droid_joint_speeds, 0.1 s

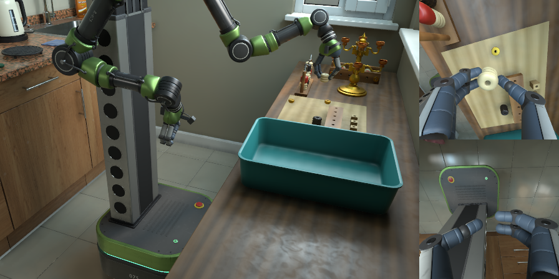R joints -4 -46 130 40 -91 91, 141 -146 743, -13 -1 -99, 6 -100 0, 19, tips 0 -19 130, 12 18 131, -12 17 130. L joints 24 24 93 27 -87 142, 616 400 901, 1 0 -100, 94 -35 1, 26, tips 0 21 145, 12 -21 147, -12 -22 146. Torso joints 583. Base. Camera 680 -1215 1376, -30 83 -46, 94 35 3

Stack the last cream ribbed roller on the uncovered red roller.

[0.00, 0.00, 0.00, 0.00, 0.00, 0.00, 0.85, 0.000, 0.000, 0.000, 0.000, 0.000, 0.000, 0.000, 0.000, 0.000, 0.43, 0.06, 0.16, 0.23, -0.42, -0.25, 0.92, 0.000, 0.000, 0.000, 0.000, 0.000, 0.000, 0.000, 0.000, 0.000, 0.000, 0.000, 0.000, 0.00]
